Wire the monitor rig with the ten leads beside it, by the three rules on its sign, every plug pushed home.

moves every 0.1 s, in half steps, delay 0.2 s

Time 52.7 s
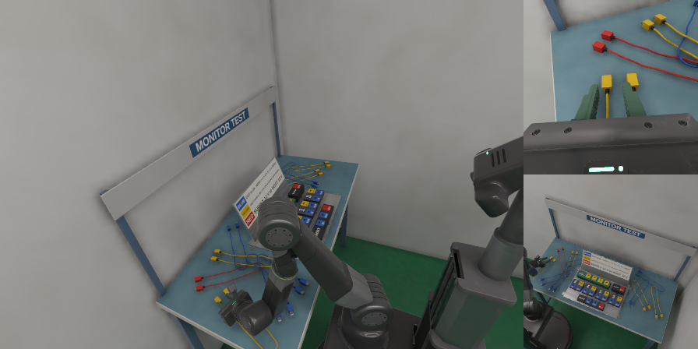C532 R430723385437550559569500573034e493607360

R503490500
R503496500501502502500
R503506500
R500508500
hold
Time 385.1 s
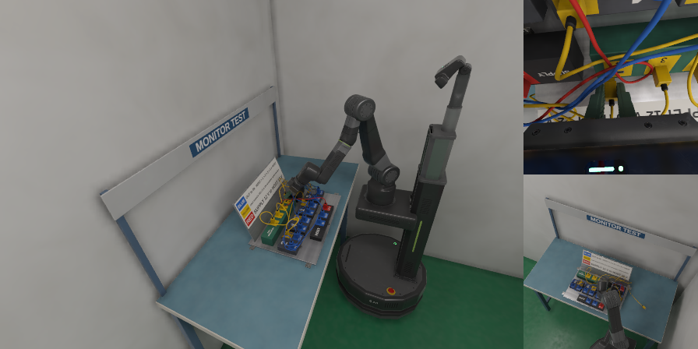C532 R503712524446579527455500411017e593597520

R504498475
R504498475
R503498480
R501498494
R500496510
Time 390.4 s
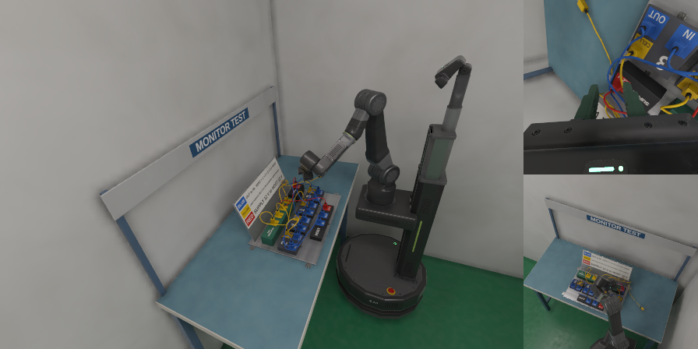C532 R534695544500578562510562422035e605593521

R568518609486488439500
R569526606480488438500
R566538603475490441500
R561554599472490447500
R551570584472492458500
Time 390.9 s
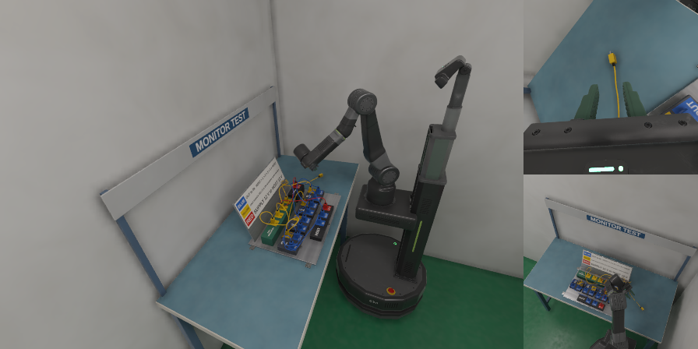C532 R549697569533575558547540421035e598594530

R539580565479494471500
R526572540488498484500
R514554520
R505534507
R503520500
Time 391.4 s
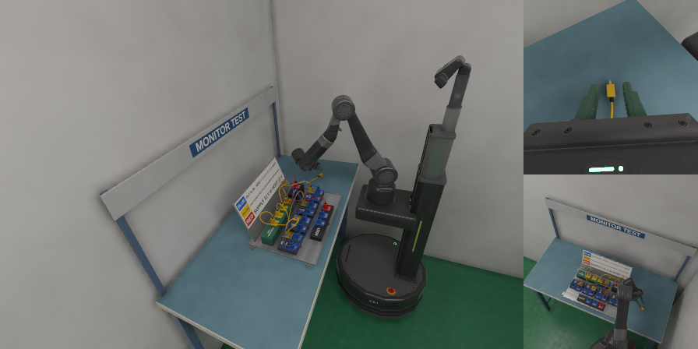C532 R563716591558569544561500421035e581603543

hold
R501502502
hold
hold
R507508503500498500500
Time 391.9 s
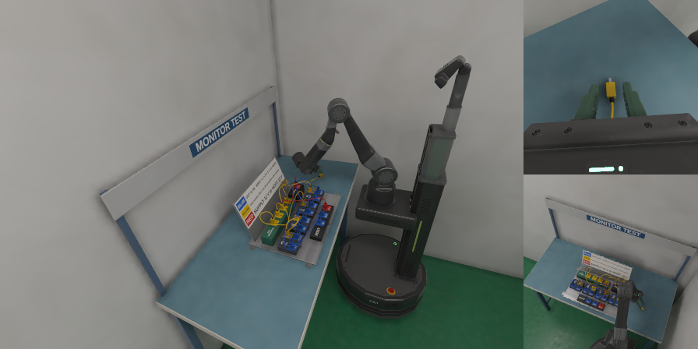C532 R563721591558568544561500420035e577606544

R511520505
R512530506503498500500
R510536507
R509530506
R507518503
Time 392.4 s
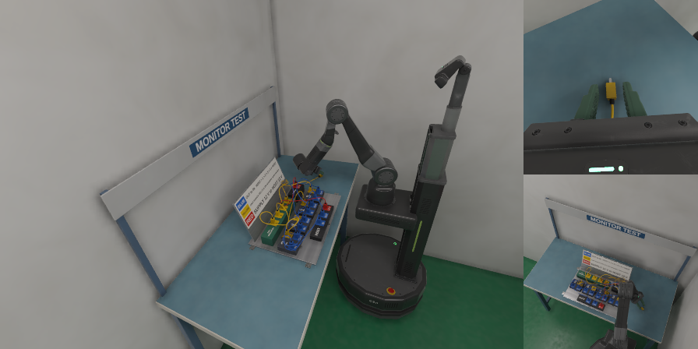C532 R565725593558568545562500421035e575608545

hold
R503500500
R503498500500498500465
hold
hold
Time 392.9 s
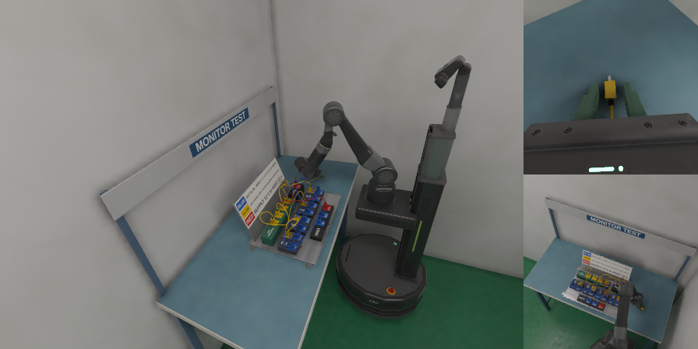C532 R566729593557568546562501421035e572610546

hold
hold
hold
hold
hold
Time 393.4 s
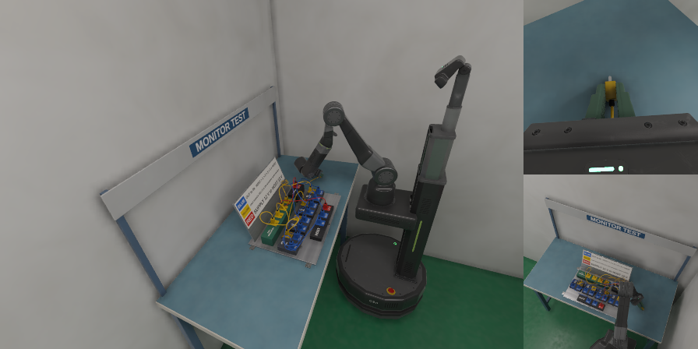C532 R566729593557568546562500422015e572610546

R502478499
R500452497
R500416493
R499388488
R498374480501504502500
R493376470503508505500
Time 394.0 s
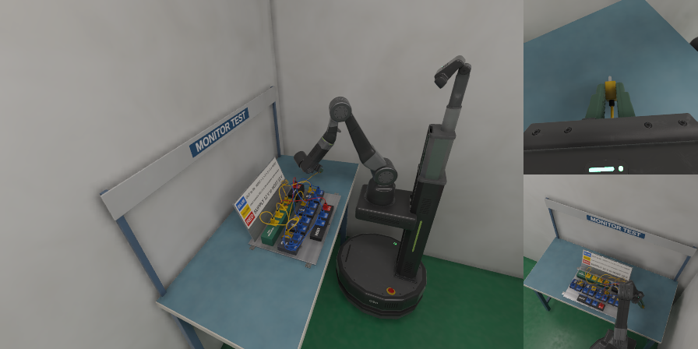C532 R565717593557568546563501422015e579605544

R487382455510514510500
R483388438514524517500
R476404419520534525500
R471422405527540530500
R468444397528544532500
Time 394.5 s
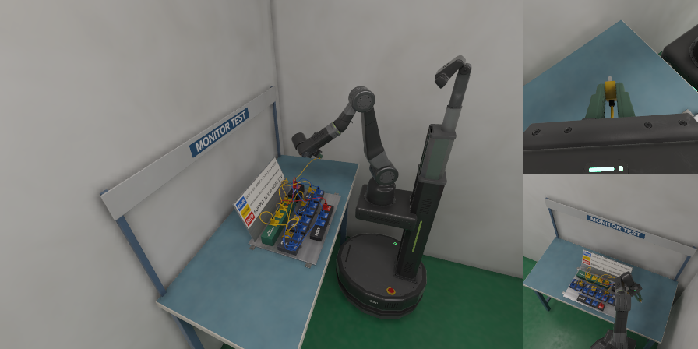C532 R562685581555571544551513415015e601593537

R467462396527546535500
R466478401528546536500
R467488406528546536500
R466494411528546536500
R465498417528546536500
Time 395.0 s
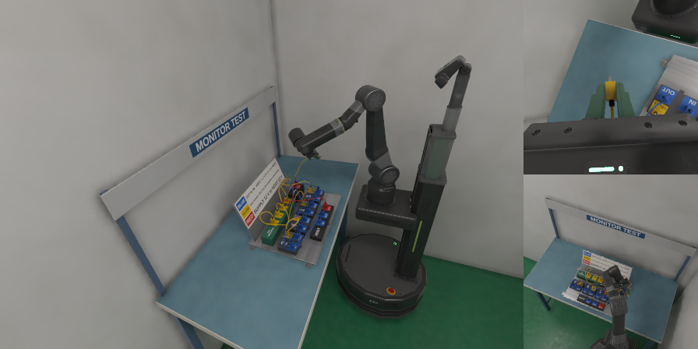C532 R553674555550576542506546411015e608591529

R466502421528546536500
R467506423528548536500
R466508426530546538500
R466512428530546538500
R465516431528546536500
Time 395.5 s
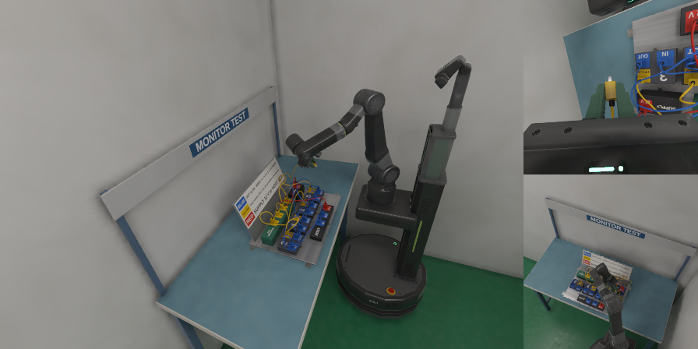C532 R545674535543579544459560431015e604593522

R464518432528546536500
R462520434528546536500
R463522435530546538500
R463526435530546538500
R462528434530546538500
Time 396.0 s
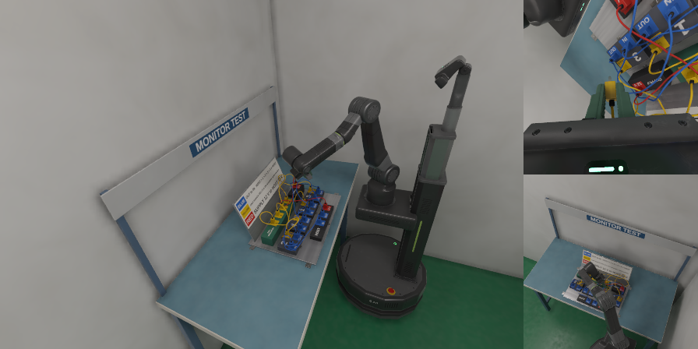C532 R534679514535579550416551478015e596598512

R459534436528546536500
R457538437528546536500
R454544439530544538500
R451552442527542535500
R443570448517530524500
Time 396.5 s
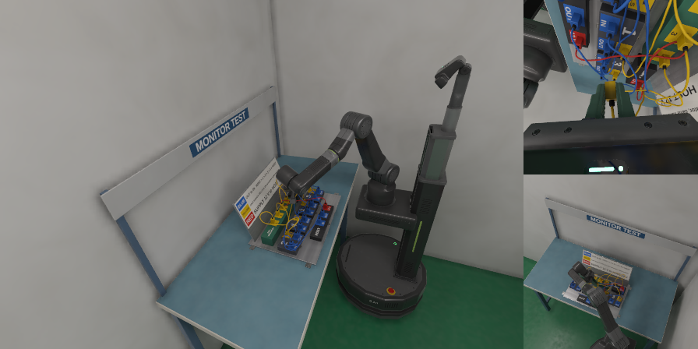C532 R522688497531576557406519527015e584608499

R438588458509516513500
R449594480
R465588496
R484562504
R495540503
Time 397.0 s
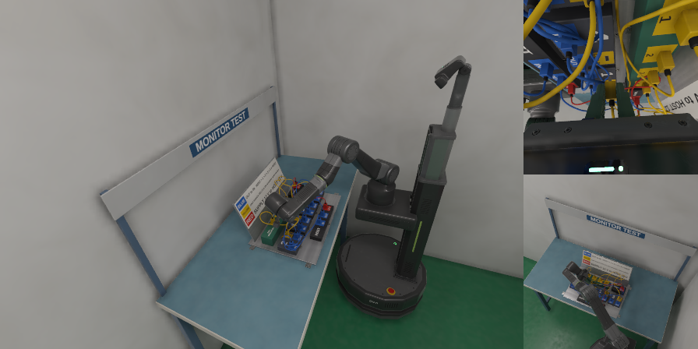C532 R509706486532573561411500546015e568628485

R501520502
R501510502
R501504502
hold
hold
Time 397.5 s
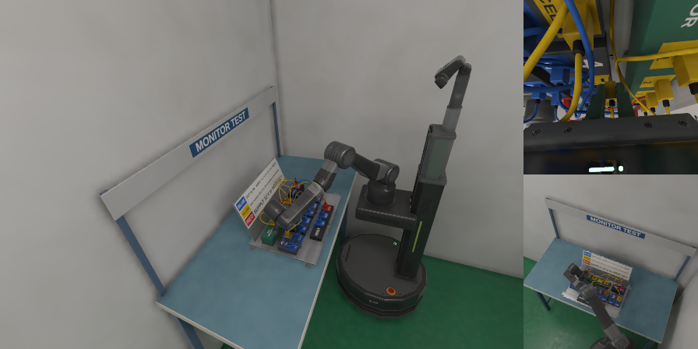C532 R506717486531573561411500545015e564633484

hold
R506504501
R508508501
R515506507
R519500513
R523498515
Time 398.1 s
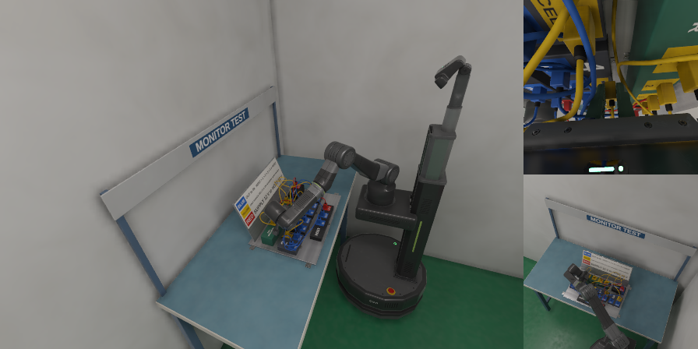C532 R507719487531573561411500545015e564634484

R523498515
R523498515
R523498515
R523498515
R521498512
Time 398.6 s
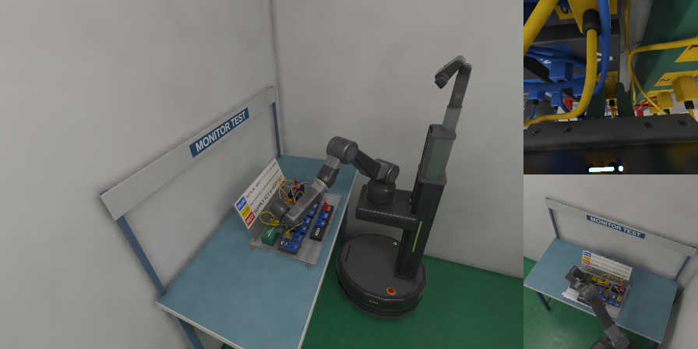C532 R513719490531573561411500545015e567629486

R508496504
R495494496
R487496492
R487496492
R494498495
